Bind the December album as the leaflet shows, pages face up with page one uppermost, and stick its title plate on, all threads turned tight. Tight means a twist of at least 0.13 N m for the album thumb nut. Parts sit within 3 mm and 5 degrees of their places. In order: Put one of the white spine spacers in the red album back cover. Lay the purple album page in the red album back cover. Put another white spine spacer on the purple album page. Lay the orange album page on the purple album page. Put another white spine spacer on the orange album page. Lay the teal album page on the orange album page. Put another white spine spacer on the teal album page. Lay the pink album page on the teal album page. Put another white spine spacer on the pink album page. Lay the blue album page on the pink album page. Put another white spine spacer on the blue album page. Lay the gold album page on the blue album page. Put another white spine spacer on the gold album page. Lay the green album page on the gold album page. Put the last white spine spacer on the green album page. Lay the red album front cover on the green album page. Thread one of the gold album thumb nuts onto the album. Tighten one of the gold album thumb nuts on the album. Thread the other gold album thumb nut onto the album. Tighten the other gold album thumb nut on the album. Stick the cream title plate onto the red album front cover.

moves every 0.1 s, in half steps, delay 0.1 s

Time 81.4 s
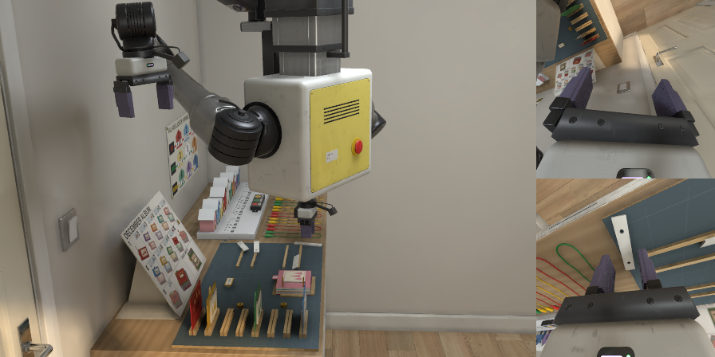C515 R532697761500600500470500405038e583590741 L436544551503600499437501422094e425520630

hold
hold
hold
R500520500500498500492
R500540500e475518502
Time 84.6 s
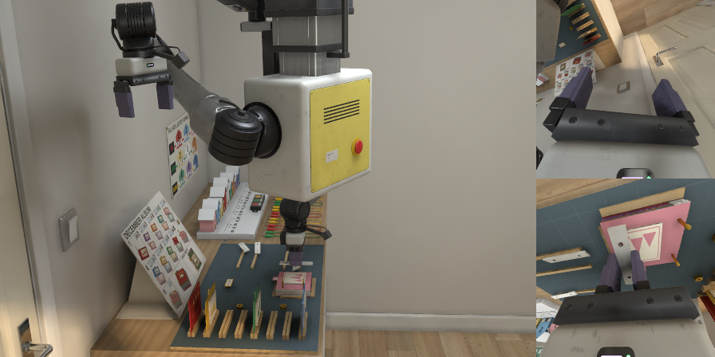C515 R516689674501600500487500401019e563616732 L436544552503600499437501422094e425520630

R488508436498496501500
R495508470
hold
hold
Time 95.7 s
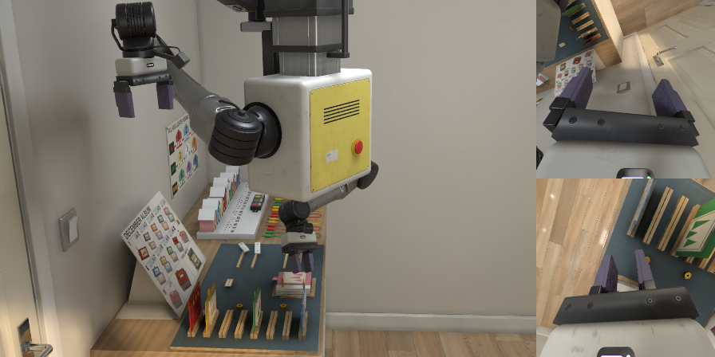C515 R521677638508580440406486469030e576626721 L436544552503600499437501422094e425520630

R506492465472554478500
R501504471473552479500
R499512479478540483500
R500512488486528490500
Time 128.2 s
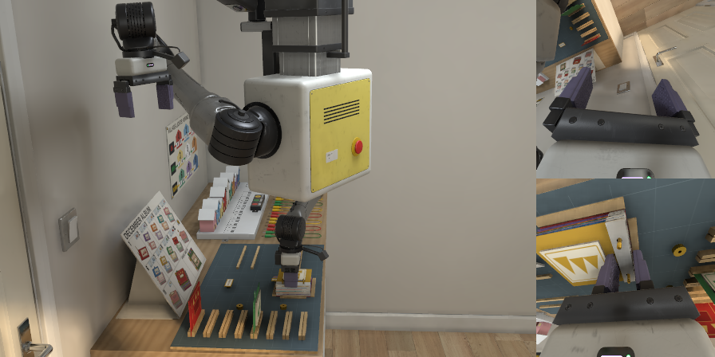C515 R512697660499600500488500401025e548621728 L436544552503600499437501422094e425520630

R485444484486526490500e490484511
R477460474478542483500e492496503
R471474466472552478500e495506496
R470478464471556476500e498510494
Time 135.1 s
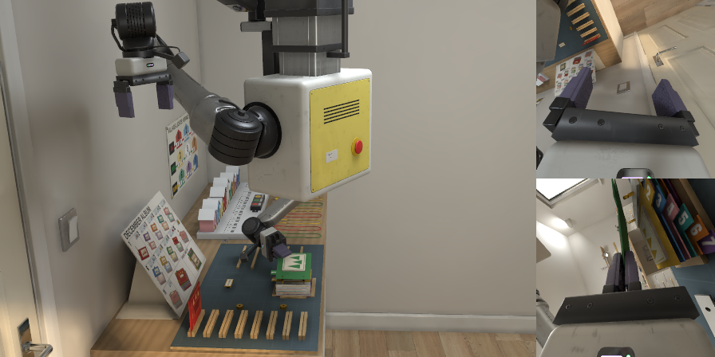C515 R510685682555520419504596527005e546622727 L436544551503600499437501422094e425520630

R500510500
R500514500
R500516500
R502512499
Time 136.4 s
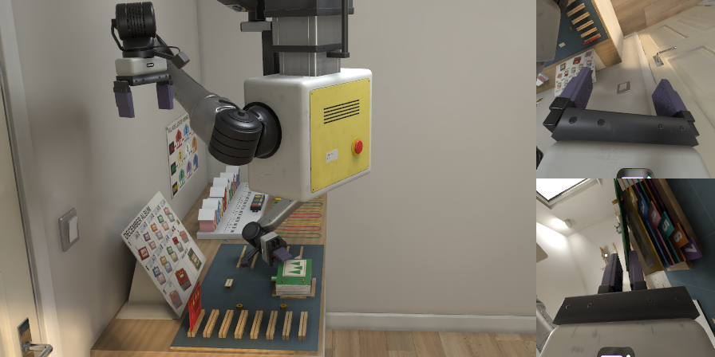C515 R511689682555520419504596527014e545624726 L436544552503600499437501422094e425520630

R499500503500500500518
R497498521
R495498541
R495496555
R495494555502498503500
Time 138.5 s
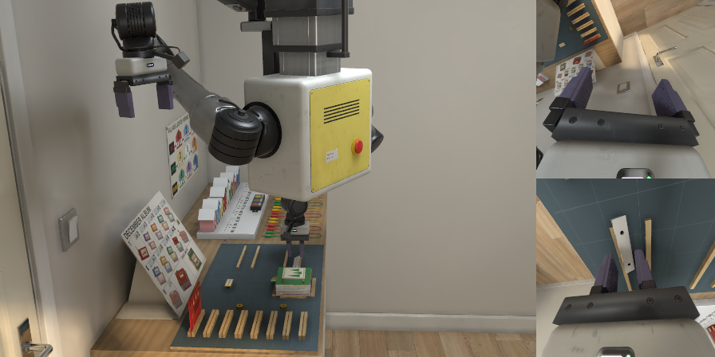C515 R519698716500600500401500512029e580602737 L436544551503600499437501422094e425520630

R500500500500500500500
hold
R500504500
R500516500
R500528500
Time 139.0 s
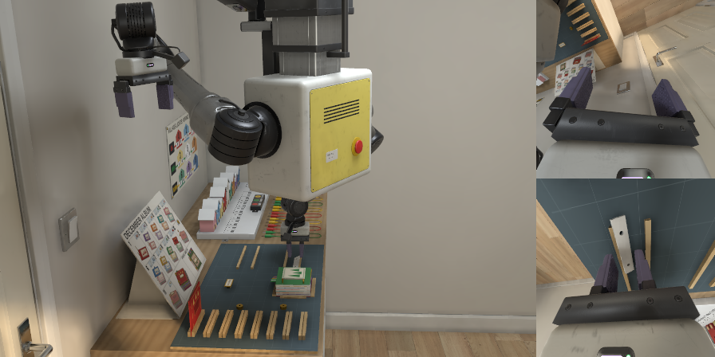C515 R519699716500600500401500512029e580603737 L436544552503600499437501422094e425520630

R500532500
R500528500
R497516502
R491506501
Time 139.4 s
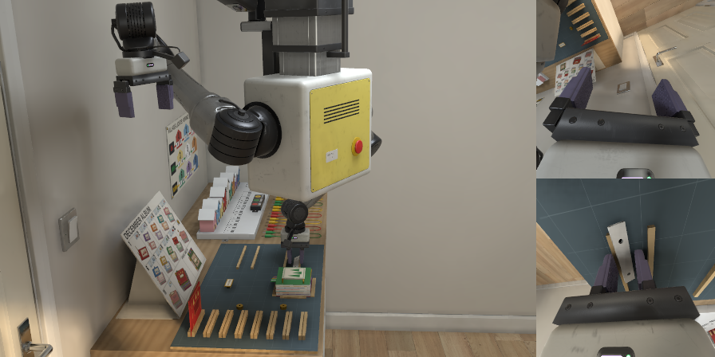C515 R519704716500600500401500512029e578606736 L436544551503600499437501422094e425520630

R489500502
R491500501e490498504
R494500502
R494498506
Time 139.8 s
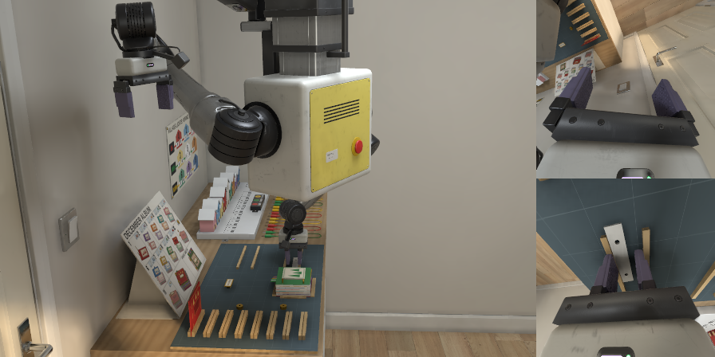C515 R517704716500600500401500512029e576606736 L436544552503600499437501422094e425520630

R508494523
R520488547
R533490571
R537496578
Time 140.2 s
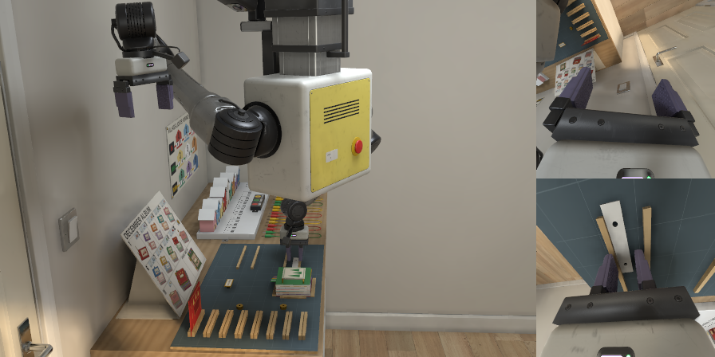C515 R520703725500600500401500512029e579602737 L436544552503600499437501422094e425520630

R533500564
R522500543
R510500520
hold
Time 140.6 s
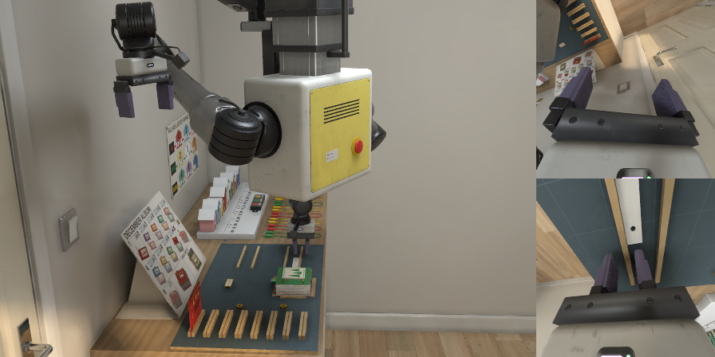C515 R525703734500600500401500512029e582599738 L436544552503600499437501422094e425520630

R501500502
hold
R500502500
R501514497
R503526493
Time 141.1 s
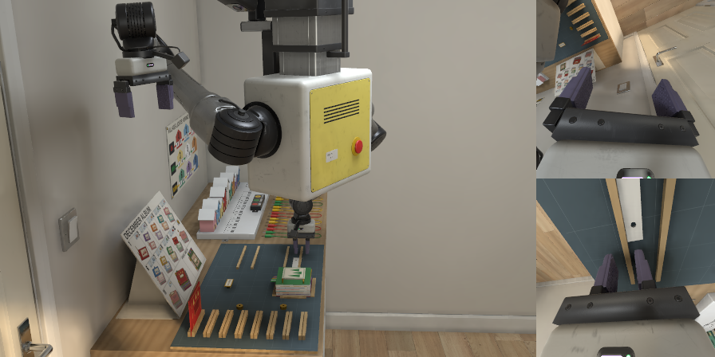C515 R525704735500600500401500512029e582599738 L436544552503600499437501422094e425520630

R501522483e490510499
R497508473
R494500468
R498500466
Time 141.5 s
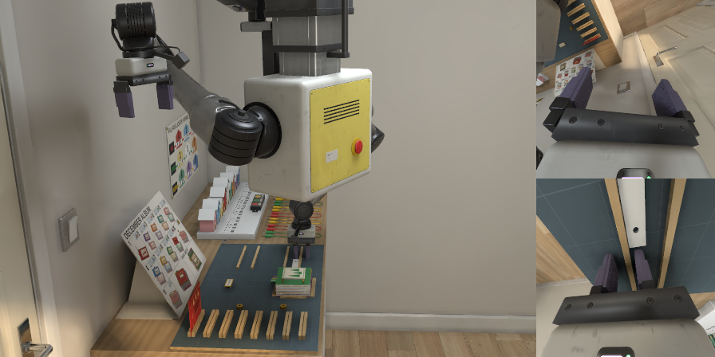C515 R525706730500600500401500512029e581601737 L436544552503600499437501422094e425520630

R496500467
R496498472
R498486482
R499474491
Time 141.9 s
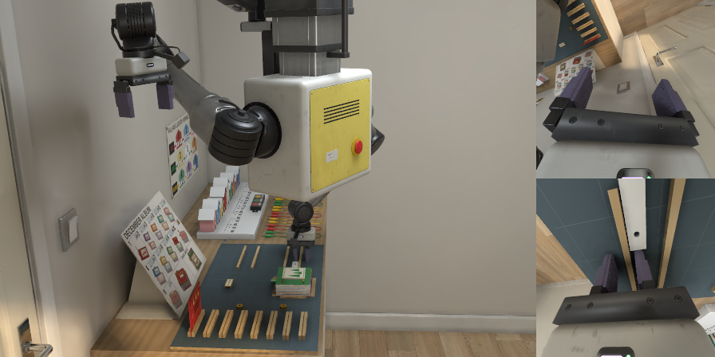C515 R524706724500600500401500512029e581602737 L436544551503600499437501422094e425520630

R490472476
R479482445
R468492409
R467494395e469538489
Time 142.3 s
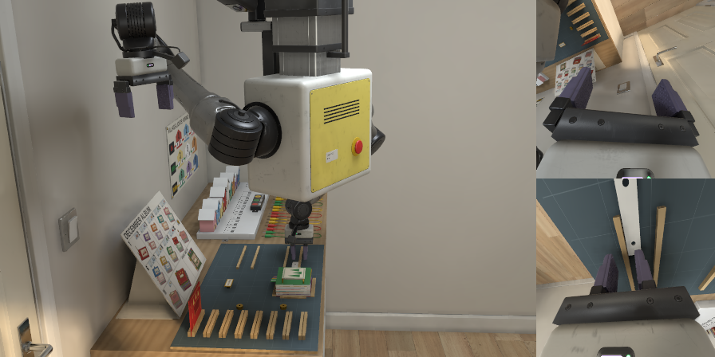C515 R521701714500600500401500512029e580604736 L436544552503600499437501422094e425520630

R472496411e469536489
R482498438e477526491
R494500468
R498500489
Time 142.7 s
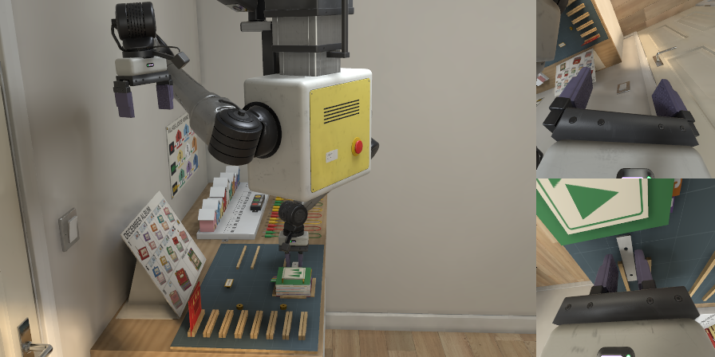C515 R517701700500600500401500512029e576609734 L436544551503600499437501422094e425520630

hold
hold
R498512501
R497522499
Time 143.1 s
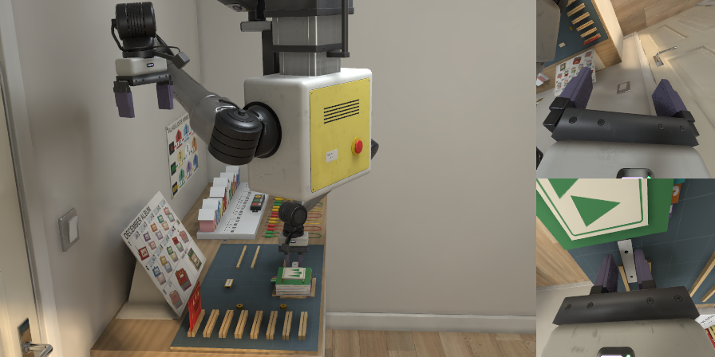C515 R516701700500600500401500512029e575610734 L436544552503600499437501422094e425520630

R497526499
R497522499
R500516500500502500500
hold
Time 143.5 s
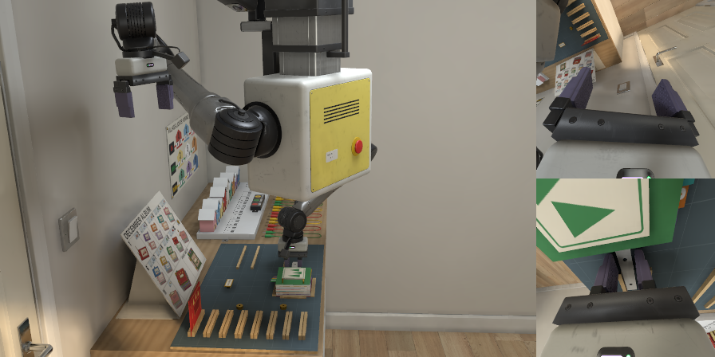C515 R516706700500600500401500512029e574613733 L436544552503600499437501422094e425520630

R500502500
hold
R498500501500500500471
R500500500
hold
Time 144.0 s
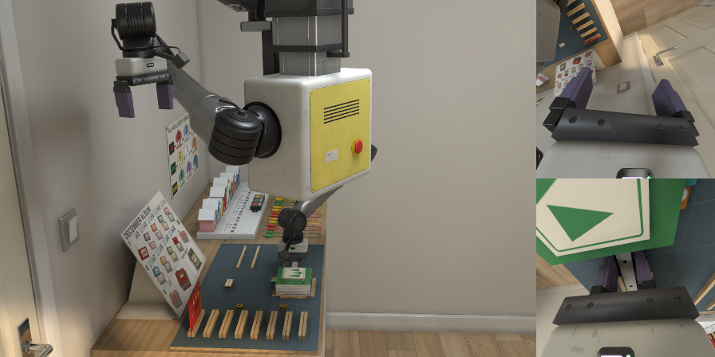C515 R516706700500600500401500513029e574613732 L436544552503600499437501422094e425520630

hold
hold
hold
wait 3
R500468496500484500500
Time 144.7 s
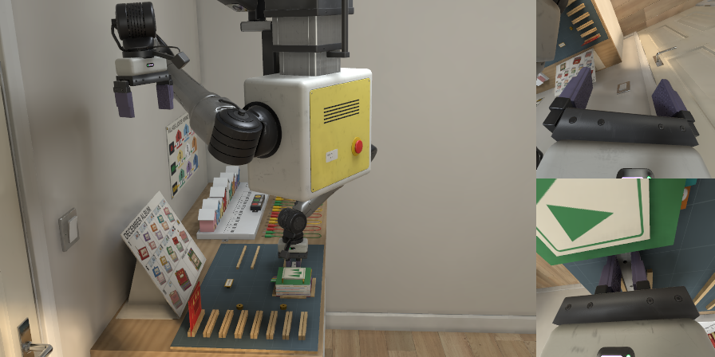C515 R516706700500600500401500513019e574613732 L436544552503600499437501422094e425520630

R501436490500468500500
R502420485500452500500
R503424479500442500500e501460523
R504436469500436500500e494468520
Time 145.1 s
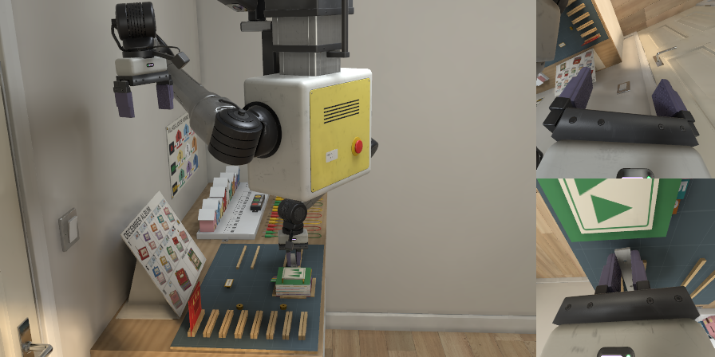C515 R516694698500600500401500488019e575606736 L436544552503600499437501422094e425520630

R505448459500436500500e488480515
R508468445499436498500
R509482433500436500500
R509494424500436500500
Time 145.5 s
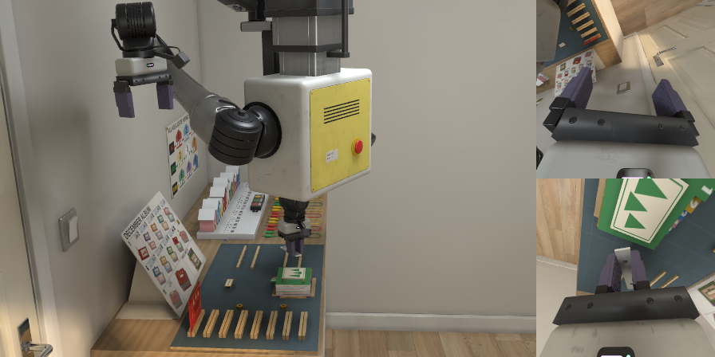C515 R517685688500600500417500445019e572605738 L436544552503600499437501422094e425520630

R511500420500436500500
R508508422499436498500e447536486
R510516425499436498500e443538484
R507524429500438500500e442540480
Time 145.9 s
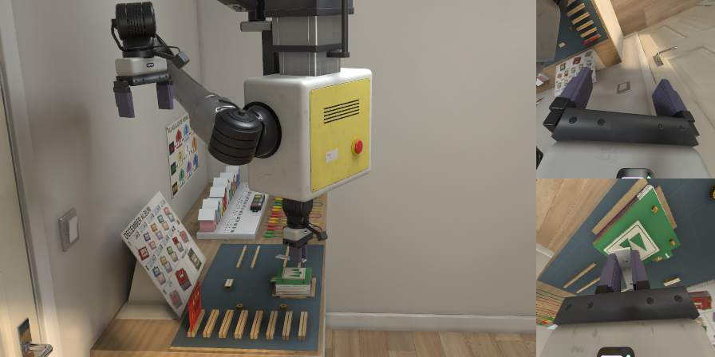C515 R519685672500600500450500413019e562612735 L436544552503600499437501422094e425520630

R509528435500444500500e447540476
R507522451500456500500
R504514469500472500500
R502504485500486500500
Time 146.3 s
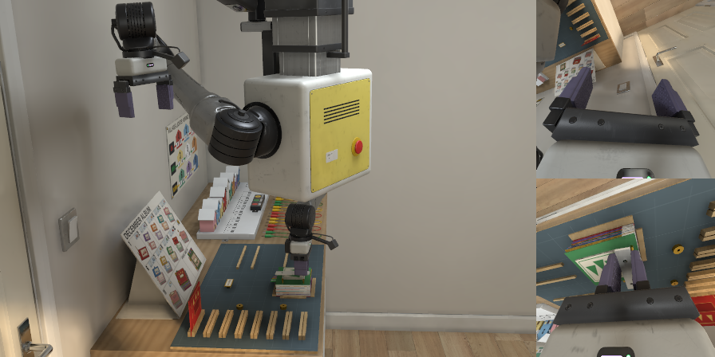C515 R521690660500600500485500401019e553619731 L436544551503600499437501422094e425520630

hold
R500500500
hold
hold
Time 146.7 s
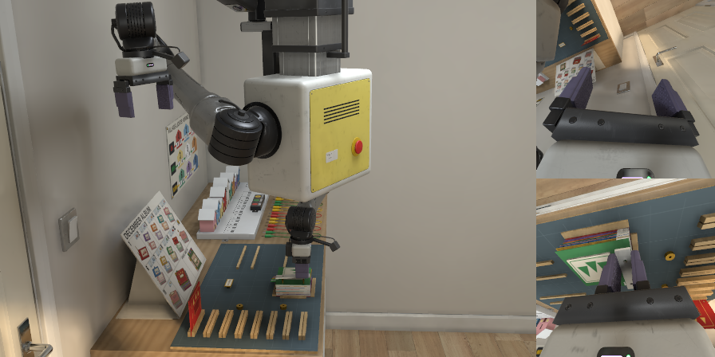C515 R521690659500600500488500401019e553619730 L436544552503600499437501422094e425520630

hold
R499502498500500507500
R499506498501500513500
R502508499500500512500
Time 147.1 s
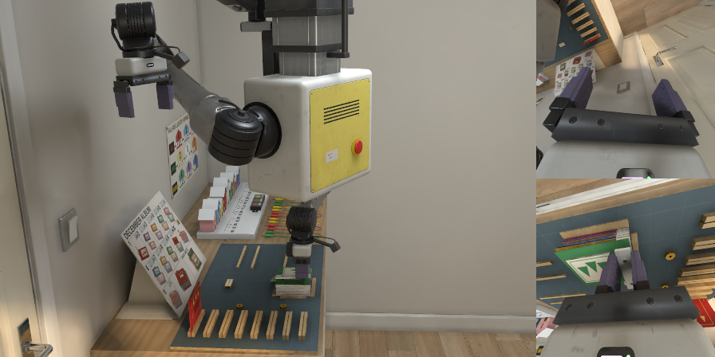C515 R521691659495600500488500401019e554620730 L436544552503600499437501422094e425520630

R500508500
R498508501501500502500
R500510500
R500516500
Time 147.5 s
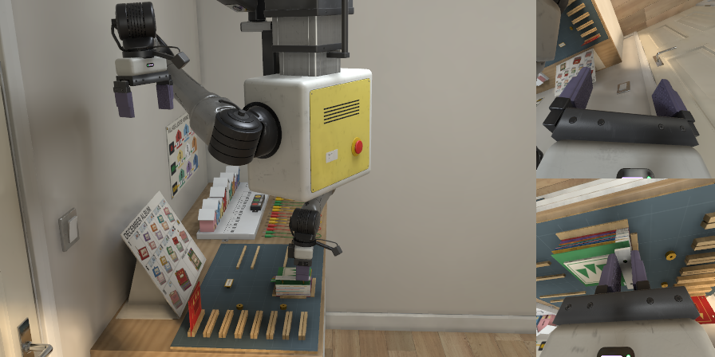C515 R521693659493600501488500401019e555620730 L436544551503600499437501422094e425520630

R500520500
R500514500
R500506500
hold
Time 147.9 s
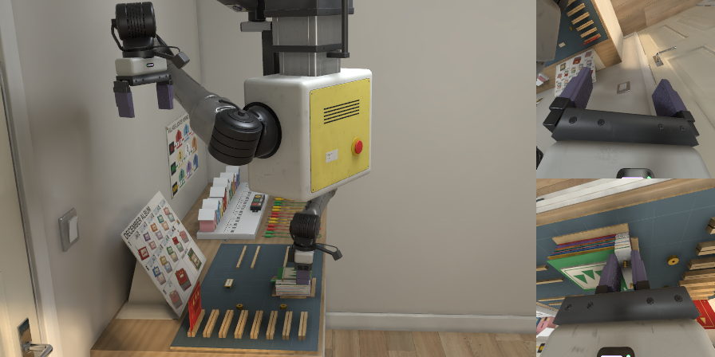C515 R521696659493600501488500401019e555621729 L436544552503600499437501422094e425520630

hold
R500500500500500500510
R500500500500500500506
hold
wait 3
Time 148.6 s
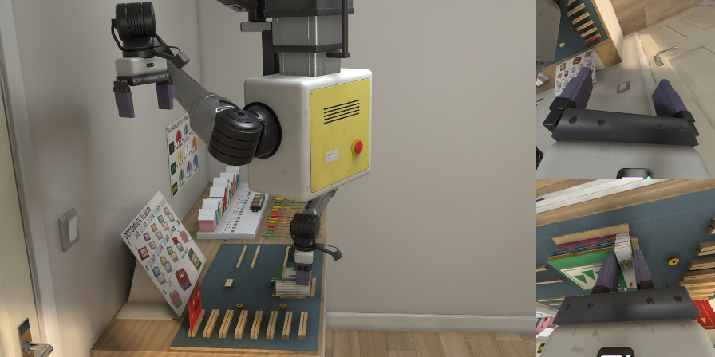C515 R521696659493600501488500401027e555621729 L436544552503600499437501422094e425520630

R497496499499502498500
R486472497495508496500e486490509
R468452494491516494505e477484512
R439454489483532487500e462490507
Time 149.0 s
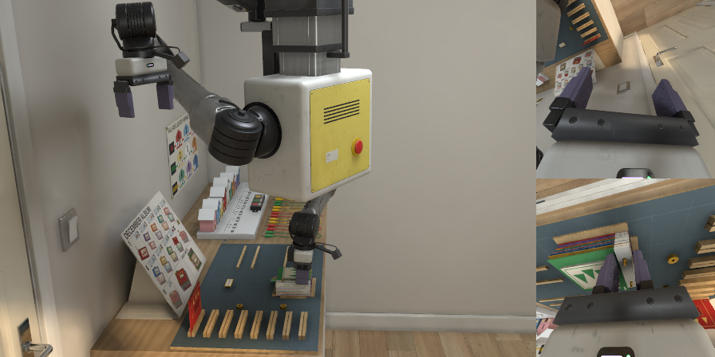C515 R519692659494600499484498401025e553620730 L436544551503600499437501422094e425520630

R416470480473546479500e451498498
R402480476469552477500
R400480476468554475500
R400480476470554474500
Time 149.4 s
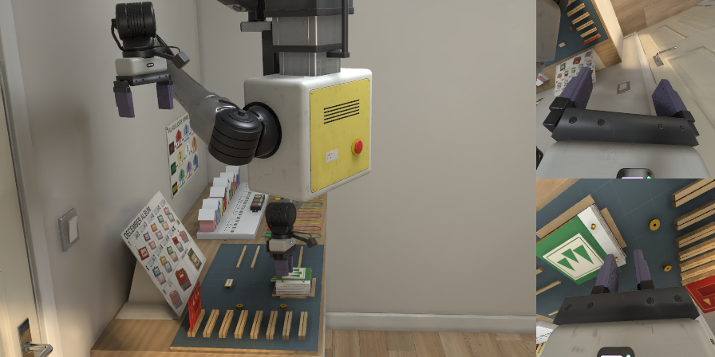C515 R502686655505598481453485413030e543620729 L436544552503600499437501422094e425520630

R398480477471554476500
R398480477469554477500
R401480478469554477500e457514477
R398478477469552477500
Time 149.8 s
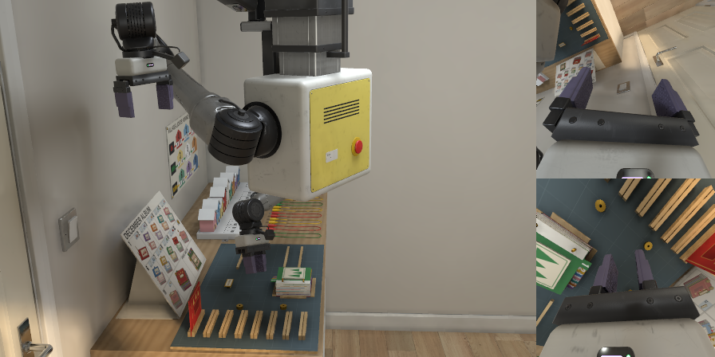C515 R481682650510590457421481442030e534623724 L436544552503600499437501422094e425520630

R396478478469552477500
R395478476469554477500
R398482477469554477500
R408488478472550478500
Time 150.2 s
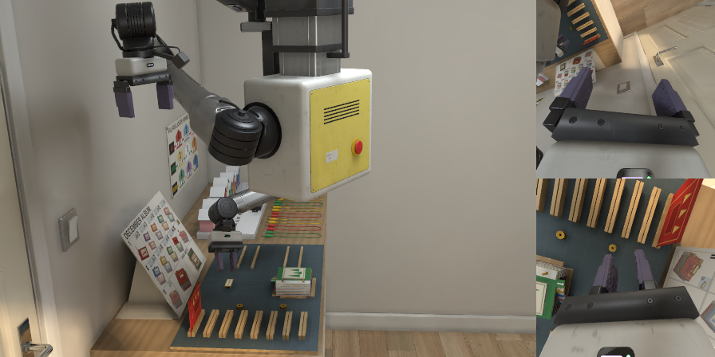C515 R460677645503576435403487480030e525627717 L436544552503600499437501422094e425520630

R425498479476546480500
R454510479481534486500
R482518483489522493500
R499514491495510496500
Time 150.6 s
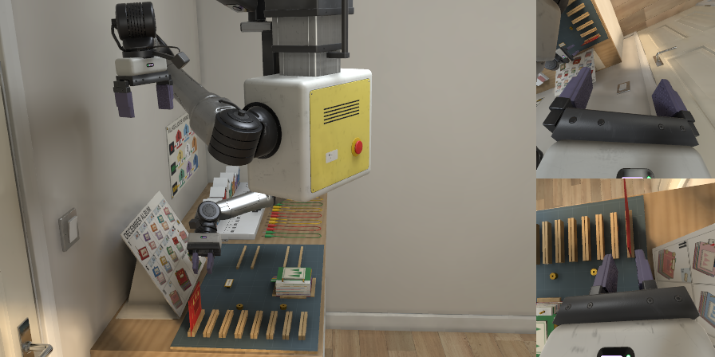C515 R446677641493565424400499509030e523632710 L436544551503600499437501422094e425520630

hold
hold
hold
hold
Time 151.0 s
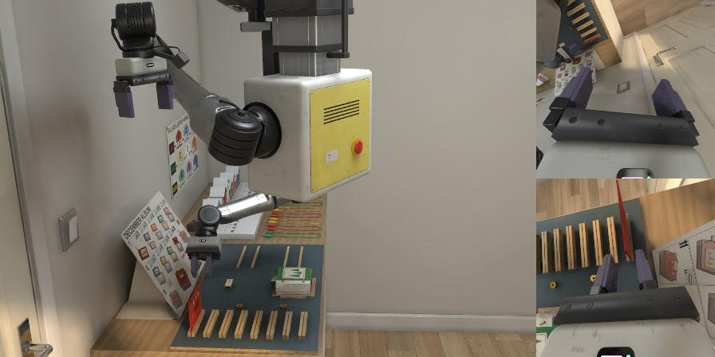C515 R446678640491564424401501512030e523632709 L436544552503600499437501422094e425520630

hold
R499512487
R496524472501500502492
R495534458
R495536454
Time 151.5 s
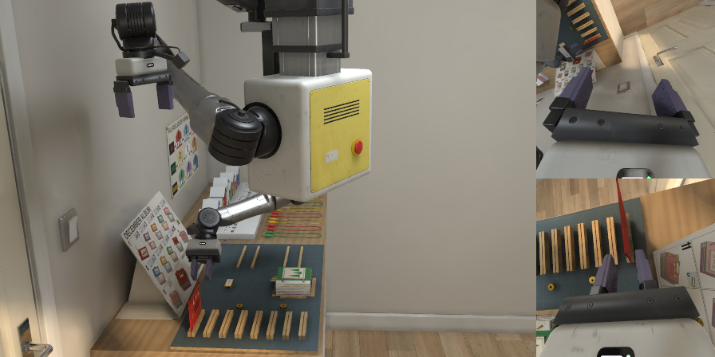C515 R446681637491564424401500512030e522634705 L436544551503600499437501422094e425520630

R495532463
R496524472e487506480
R499512487
R500504496
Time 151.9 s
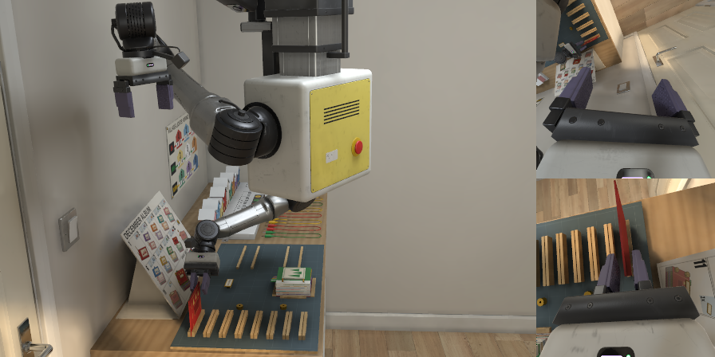C515 R445688630491564424401500512022e519636701 L436544551503600499437501422094e425520630

hold
R500500500500500500478
hold
hold
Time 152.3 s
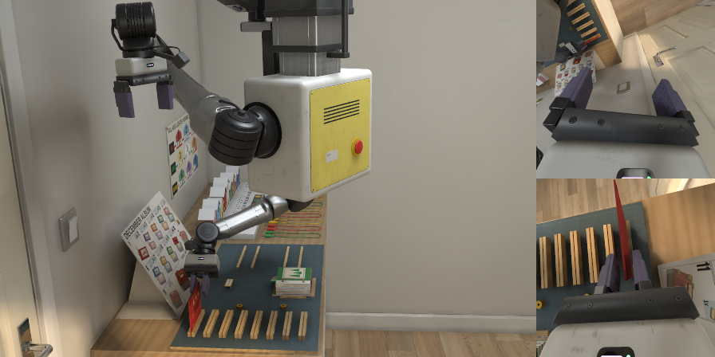C515 R445688629491564424401500512022e519636701 L436544552503600499437501422094e425520630

hold
hold
hold
hold
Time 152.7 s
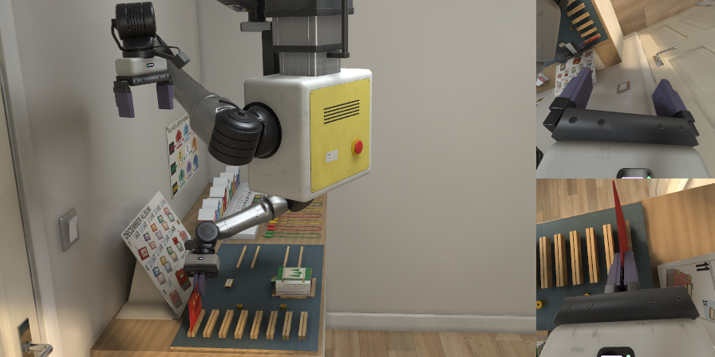C515 R445687629491564424401500512002e519636701 L436544552503600499437501422094e425520630

hold
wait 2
R502474511
R504448528
R508432566
